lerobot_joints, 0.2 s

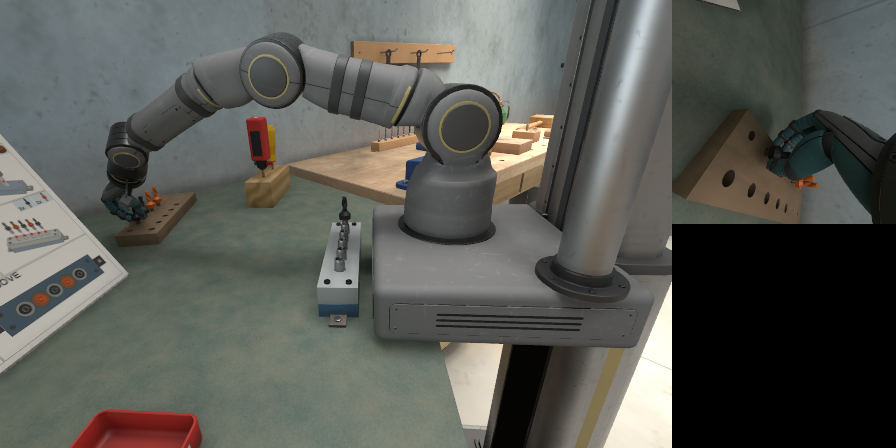R joints -2 65 -13 52 -32 28 17, 702 -135 907, -3 -50 -86, 100 -7 0, 15, tips 13 25 104, 20 53 105, 6 52 106. Torso joints 581. Base. Camera 179 516 1167, 10 -91 -39, -99 -10 -4
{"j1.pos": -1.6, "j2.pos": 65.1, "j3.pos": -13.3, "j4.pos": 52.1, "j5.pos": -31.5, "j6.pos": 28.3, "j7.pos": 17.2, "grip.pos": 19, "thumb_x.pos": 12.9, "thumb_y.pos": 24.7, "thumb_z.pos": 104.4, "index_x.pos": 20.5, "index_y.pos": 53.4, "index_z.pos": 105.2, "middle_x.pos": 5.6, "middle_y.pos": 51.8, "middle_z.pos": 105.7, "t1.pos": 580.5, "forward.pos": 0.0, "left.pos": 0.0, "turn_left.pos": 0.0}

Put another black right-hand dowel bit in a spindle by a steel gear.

{"j1.pos": -1.4, "j2.pos": 64.3, "j3.pos": -13.0, "j4.pos": 52.3, "j5.pos": -31.4, "j6.pos": 28.8, "j7.pos": 16.5, "grip.pos": 1, "thumb_x.pos": 12.9, "thumb_y.pos": 30.7, "thumb_z.pos": 102.4, "index_x.pos": 19.5, "index_y.pos": 49.4, "index_z.pos": 104.2, "middle_x.pos": 5.5, "middle_y.pos": 48.1, "middle_z.pos": 104.4, "t1.pos": 580.5, "forward.pos": 0.2, "left.pos": -0.1, "turn_left.pos": 0.0}
